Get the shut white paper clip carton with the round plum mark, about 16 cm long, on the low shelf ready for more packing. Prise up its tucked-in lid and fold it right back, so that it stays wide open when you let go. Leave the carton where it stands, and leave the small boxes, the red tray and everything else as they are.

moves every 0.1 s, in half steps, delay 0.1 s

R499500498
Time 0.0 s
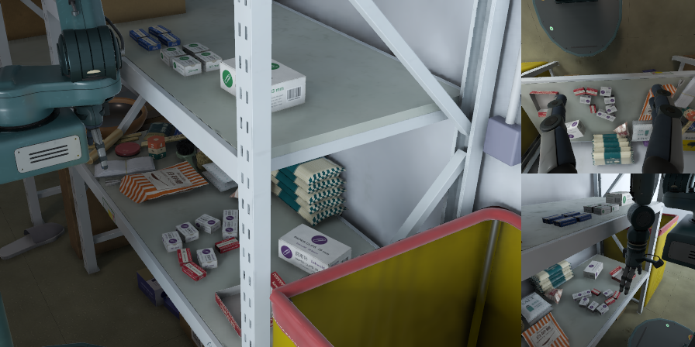C531 R406688595500600500451500587106t500437622i510562623m490562623e409574587

R499502498
R499508498e500510500
R501518497e500518500
R501528497e501528502
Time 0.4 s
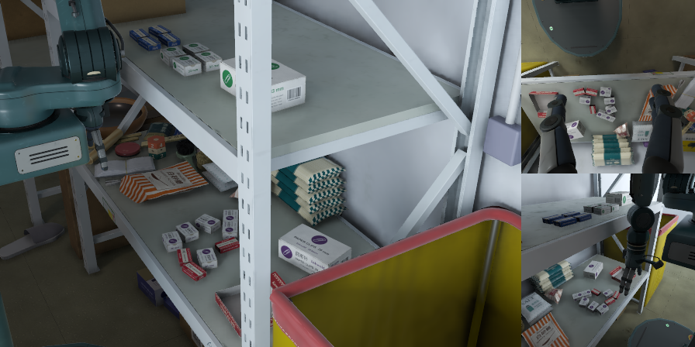C531 R406689595500600500451500587106t500437622i510562623m490562623e409575587

R499538498e500538500
R499546498e500546500
R501552497e500552500
R501552497e500554500
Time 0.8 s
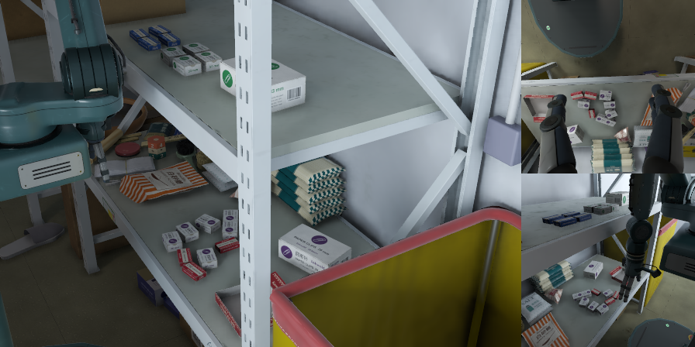C531 R406698595500600500451500587106t500437622i510562623m490562623e409583587

R498546496e498548501
R499542498e500542500
R499544498e500546500
R499546498e500546500
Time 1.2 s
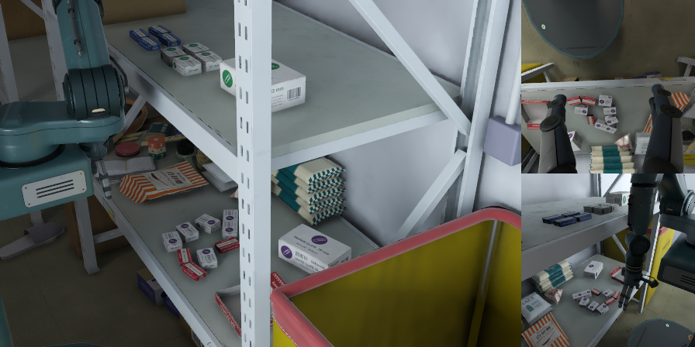C531 R406710595500600500451500587106t500437622i510562623m490562623e409596587

R499546498e499546503
R501544497e500546500
R501540497e500540500
R499532498e500532500
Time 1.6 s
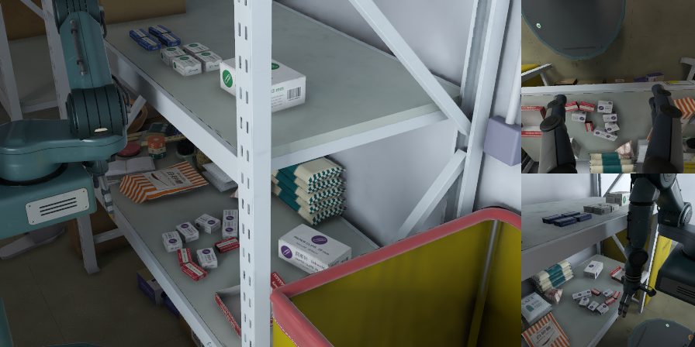C531 R406718595500600500451500587106t500437622i510562623m490562623e409604587

R499534498e499534503
R499540498e500542500
R499544498e500544500
R501546497e500546500
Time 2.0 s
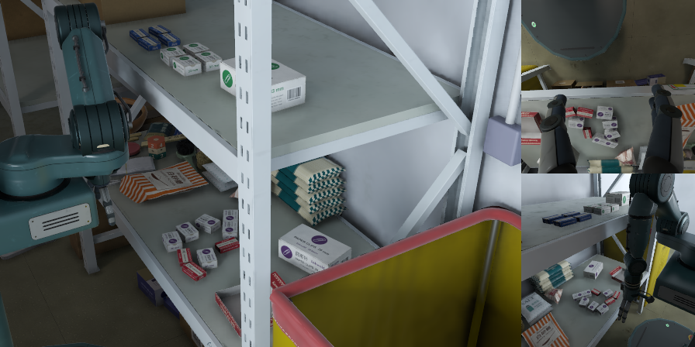C531 R406727595500600500451500587106t500437622i510562623m490562623e409612587

R501540497e501540502
R499540498e500542500
R499544498e499544503
R499546498e498548501
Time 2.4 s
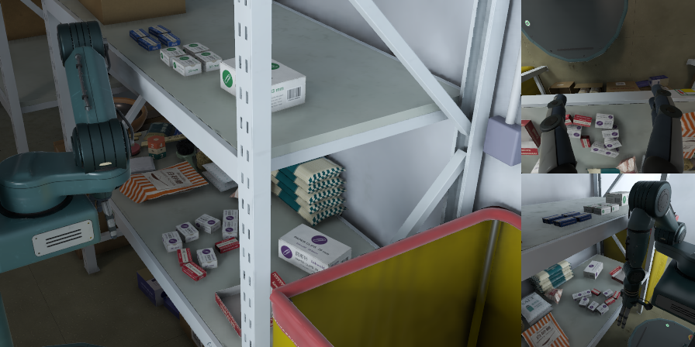C531 R406736595500600500451500587106t500437622i510562623m490562623e409621587

R499540498e500542500
R499540498e500540500
R502538499e501538502
R502530499e501530502
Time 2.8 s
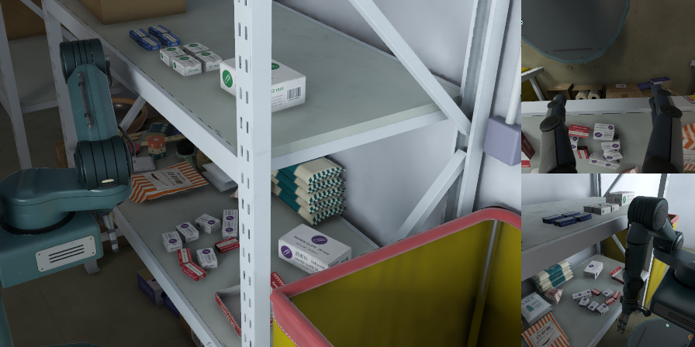C531 R406746595500600500451500587106t500437622i510562623m490562623e409632587

R499522498e500522500
R499512498e500512500
hold
hold
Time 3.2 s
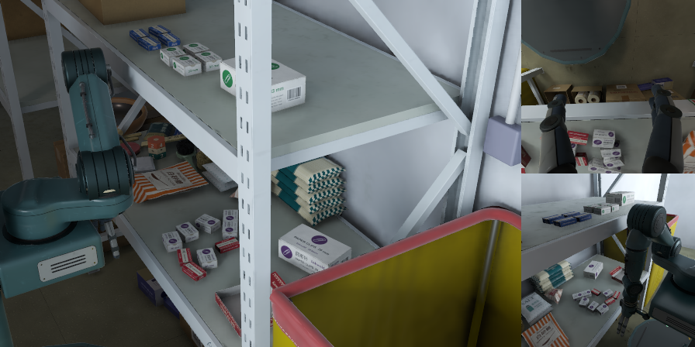C531 R406749595500600500451500587106t500437622i510562623m490562623e409635587

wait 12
R499500498
hold
hold
hold
R508500498500506500500t500507500i500493500m500493500
R521500497502510499500t500512500i500488500m500488500
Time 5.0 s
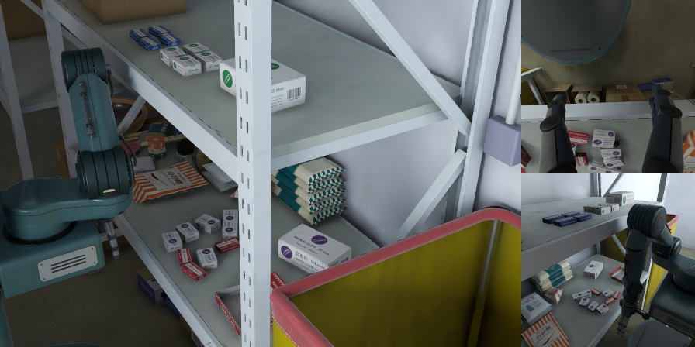C531 R406749595500600500451500587106t500437622i510562623m490562623e409635587

R536500497503514501500t500511500i500489500m500489500
R551500496504518500500t500509499i500490499m500490499
R568498495504522500500t500507499i500497499m500497499
R583498495506526499500i500496500m500496500
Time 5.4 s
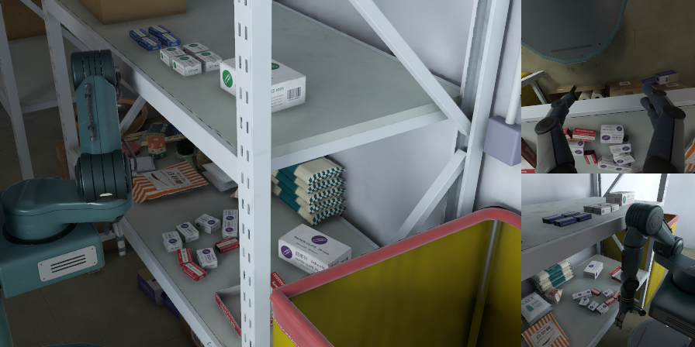C531 R414749595500600502460498591086t500449623i510549624m490549624e415636585

R597498495506528499500t500499501i500497500m500497500
R608498495508530498500t500511502i500486501m500486501
R500500500500498500500t500501500i500499500m500499500
Rt500514499i500490500m500490500
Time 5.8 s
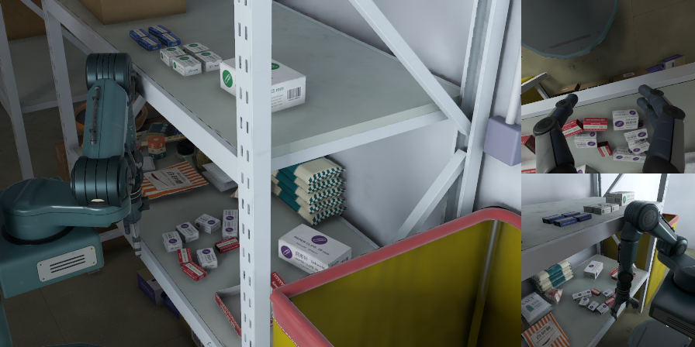C531 R423749595500600504470496595075t500454623i510543623m490543623e424636581

Rt500524496i500483499m500483499
Rt500532493i500476497m500476497
hold
Rt500476502i500518500m500518500
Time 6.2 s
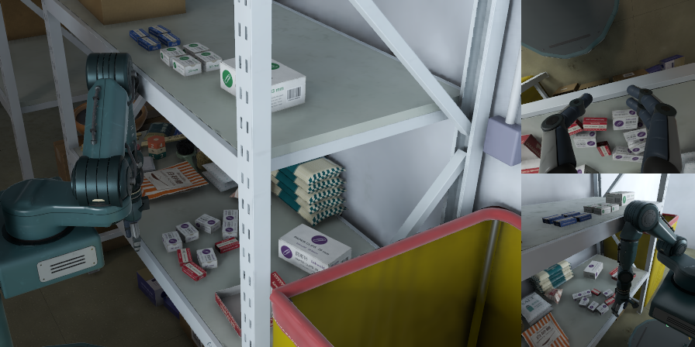C531 R423749595500600504469496595034t500478621i510527623m490527623e424635582

hold
hold
R500500500
Ri500504500m500504500
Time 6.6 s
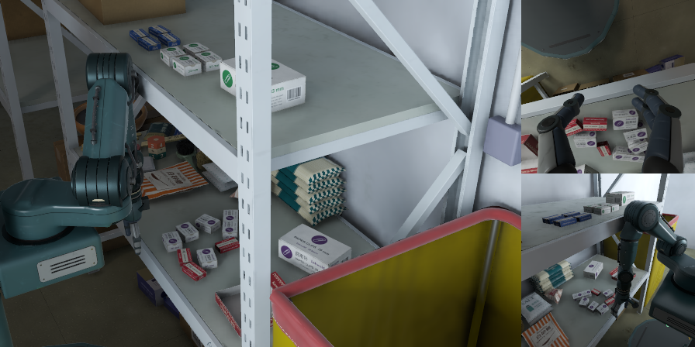C531 R423749595500600504469496595069t500458623i510541623m490541623e424635582

hold
hold
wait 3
R495494503500510500500e495492504
R485486507498524501500e489492481
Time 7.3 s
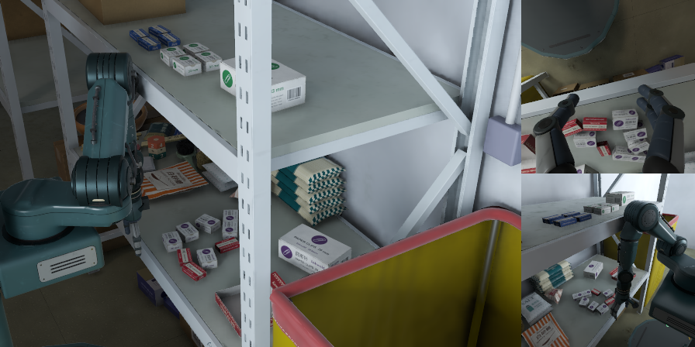C531 R423749595500600504469496595077t500454623i510545623m490545623e424635582

R475474512496538502500e482484471
R469462514496552500500
R464458519497556499500
R463460519498552501500
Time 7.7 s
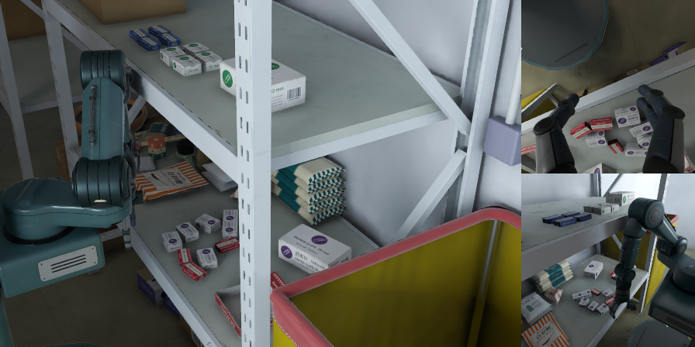C531 R419744597500600502494498600077t500454623i510545623m490545623e420632578

R471470513496542502500
R479478507498530501500
R488488503500516500500
R496496500500506500500
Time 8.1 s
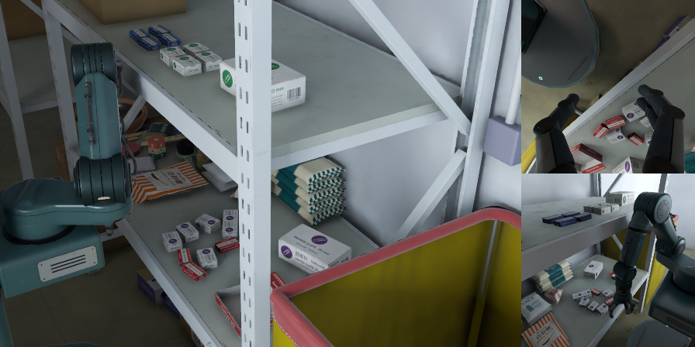C531 R413737600500600500524500597077t500454623i510545623m490545623e417628576

hold
hold
hold
hold
Re501504493
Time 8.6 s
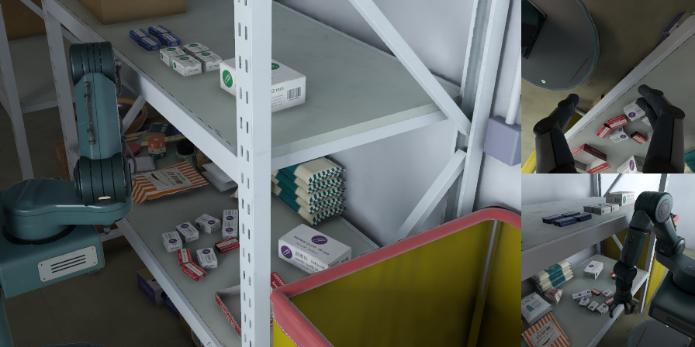C531 R412737601500600500527500596077t500454623i510545623m490545623e417628576

hold
Re502506486
Re503508483
R499498498e503510479
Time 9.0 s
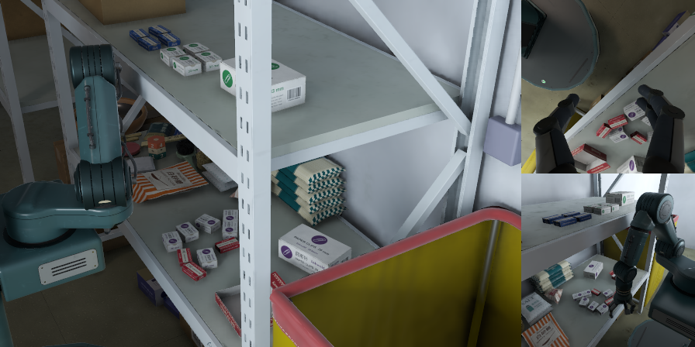C531 R412737601500600500527500596077t500454623i510545623m490545623e417629574

Re503510479
Re503512479
Re504516476
Re505518473
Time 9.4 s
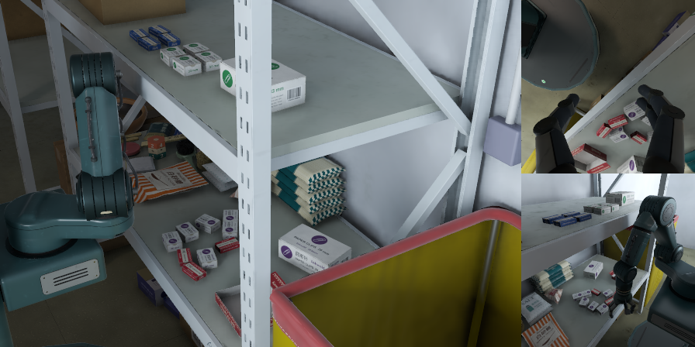C531 R412736601500600500527500596077t500454623i510545623m490545623e418631570

R501498497e506522471
Re506524471
R500498500e505526472
Re505528472
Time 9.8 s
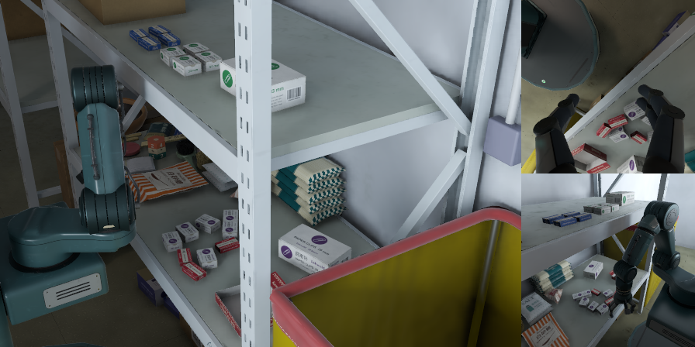C531 R412736601500600500527500596077t500454623i510545623m490545623e419636564

Re505530472
Re505532473
Re505532473
Re505534473
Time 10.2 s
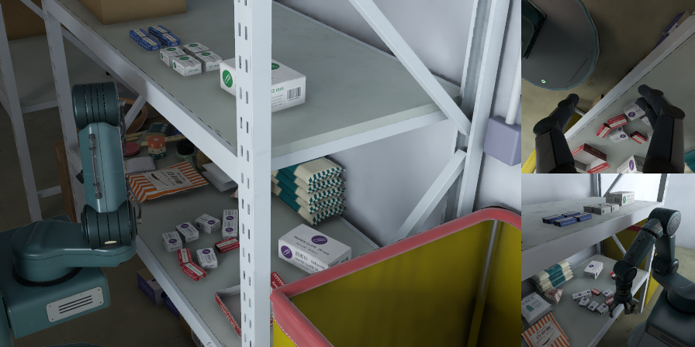C531 R412736601500600500527500596077t500454623i510545623m490545623e420642557

Re504536476
Re505536478
Re503538479
Re504538480
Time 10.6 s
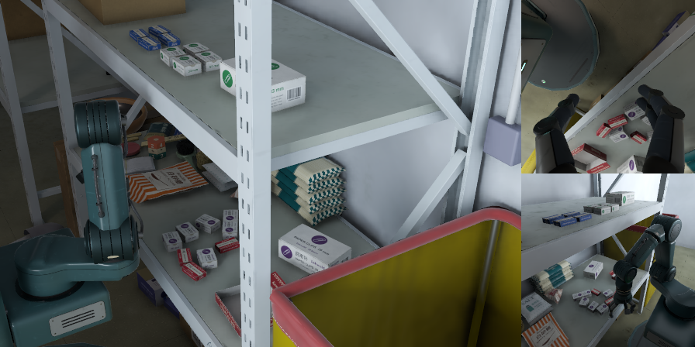C531 R412736601500600500527500596077t500454623i510545623m490545623e421649552

Re503538483
Re503538483
Re502538486
R499500498e503536488
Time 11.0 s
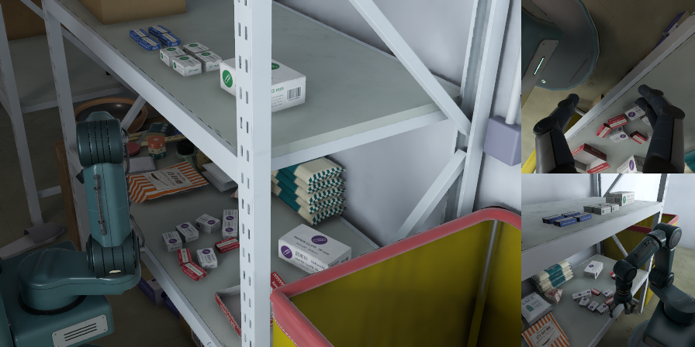C531 R412736601500600500527500596077t500454623i510545623m490545623e422658548

Re502532490
Re501528493
Re502522495
R501502497e501520497
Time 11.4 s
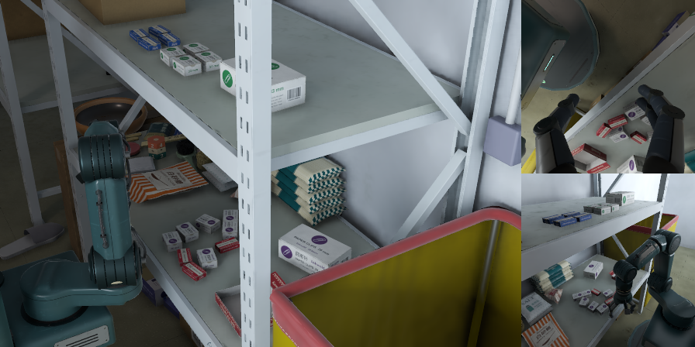C531 R412736601500600500527500596077t500454623i510545623m490545623e423666545

Re501516497
hold
Re500510500
hold
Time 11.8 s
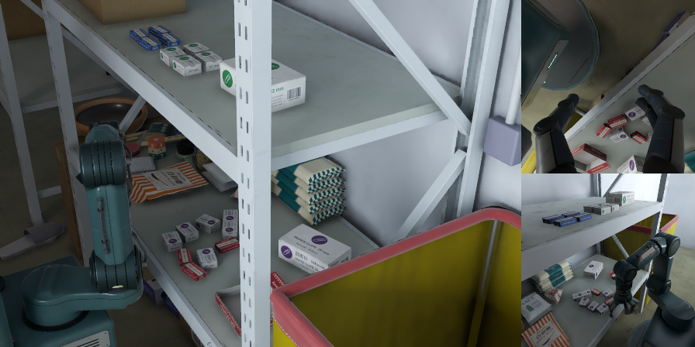C531 R412736601500600500527500596077t500454623i510545623m490545623e423668545

hold
hold
hold
R509502500
R520506500502502499500
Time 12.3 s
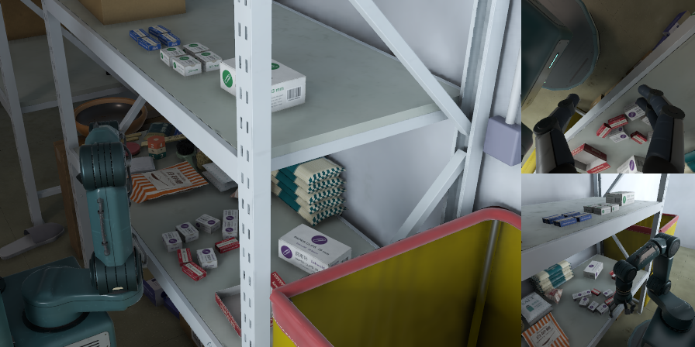C531 R412736600500600500527500596077t500454623i510545623m490545623e423669545

R538510502505504496500
R559514504507506492500
R579518510510508489500
R596518513514510487500
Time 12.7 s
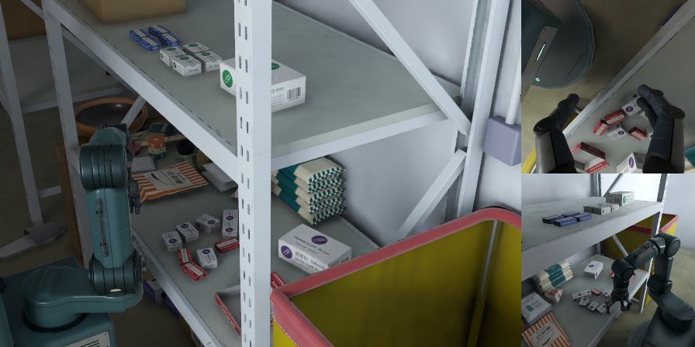C531 R420739601503600503529496596077t500454623i510545623m490545623e423669544

R612518514517512484500
R626516515519512480500
R635514517521514479500
R643510514522514481500
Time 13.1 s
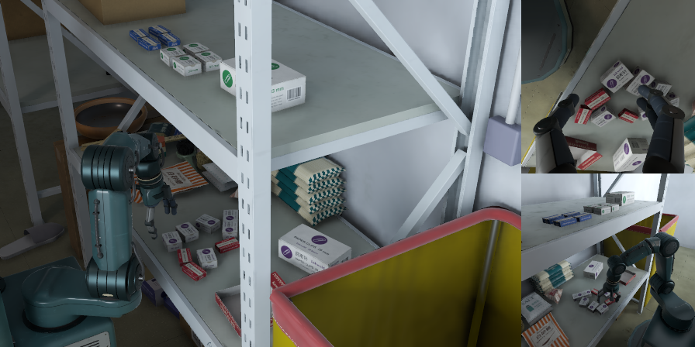C531 R443743605514598513536482592077t500454623i510545623m490545623e426669543

R646504510520514482500
R645500504517516485500
R642500497515516489500
R636500490512516492500
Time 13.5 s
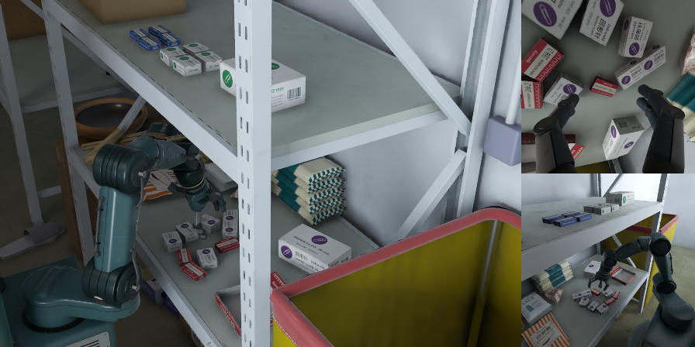C531 R474744608527593524543466584077t500454623i510545623m490545623e433672547

R629498483507516497500
R621498475503516501500
R611498469497516503500
R601498465496516506500
